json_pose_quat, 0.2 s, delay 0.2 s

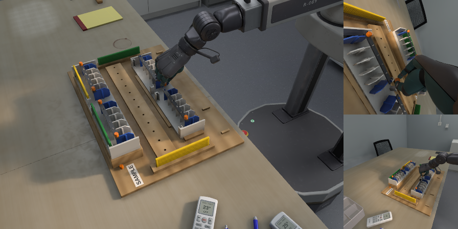R 680 -107 113, 10 -38 -92, 96 26 0, 0, tips 15 39 122, 16 62 122, 6 33 77, -8 30 69, -17 31 61. Base. Camera 1009 598 774, -31 -62 -73, -89 46 -1
{"arm": {"position": [0.680, -0.107, 0.113], "rotation": [0.160, 0.594, 0.778, -0.125], "gripper": 0.000, "thumb": [0.015, 0.039, 0.122], "index": [0.016, 0.062, 0.122], "middle": [0.006, 0.033, 0.077], "ring": [-0.008, 0.030, 0.069], "little": [-0.017, 0.031, 0.061]}, "base": [0.000, 0.000, 0.000]}

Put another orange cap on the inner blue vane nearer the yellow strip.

{"arm": {"position": [0.678, -0.109, 0.103], "rotation": [0.157, 0.597, 0.777, -0.128], "thumb": [0.016, 0.044, 0.120], "index": [0.017, 0.057, 0.122], "middle": [0.006, 0.033, 0.078], "ring": [-0.008, 0.030, 0.068], "little": [-0.017, 0.031, 0.063]}}
